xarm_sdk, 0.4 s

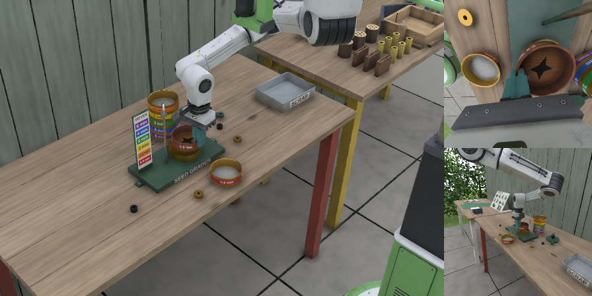R 658 148 97, 0 0 -100, 99 15 0, 4. Base. Camera -408 1129 1201, 55 -56 -62, -71 -71 1
arm.set_servo_cartesian([658.0, 147.9, 97.2, 180.0, -0.1, 98.4])
arm.set_gripper_position(32)
base.move(0.0, 0.0, 0.0)

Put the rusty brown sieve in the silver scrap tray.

arm.set_servo_cartesian([601.2, 118.7, 114.0, 180.1, -0.1, 89.8])
arm.set_gripper_position(3)
base.move(0.2, -0.2, 0.0)
